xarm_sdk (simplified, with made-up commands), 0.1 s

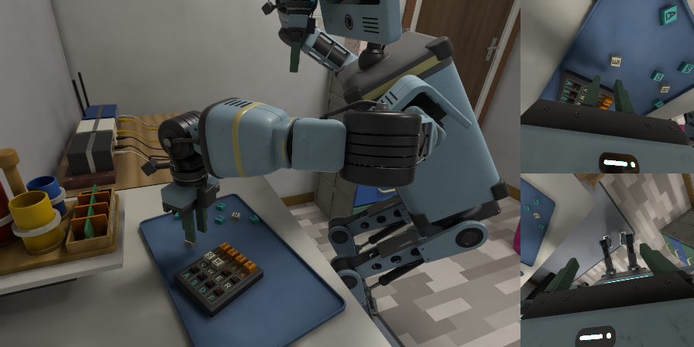R 364 36 325, 0 0 -100, 0 -100 0, 110. L 527 459 60, -1 1 -100, -37 -93 -1, 25. Base. Camera 341 932 467, 11 -87 -48, -99 -14 2
right.set_servo_cartesian([363.8, 36.1, 325.4, 180.0, 0.0, -0.1])
right.set_gripper_position(850)
left.set_servo_cartesian([526.9, 458.8, 60.1, -179.6, 0.8, -21.4])
left.set_gripper_position(196)
base.move(0.0, 0.0, 0.0)

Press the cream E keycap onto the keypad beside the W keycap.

right.set_servo_cartesian([363.6, 36.4, 325.4, 180.0, 0.0, -0.1])
left.set_servo_cartesian([546.5, 441.0, 47.3, -179.4, 0.6, -16.2])
base.move(-0.2, 0.1, 0.0)
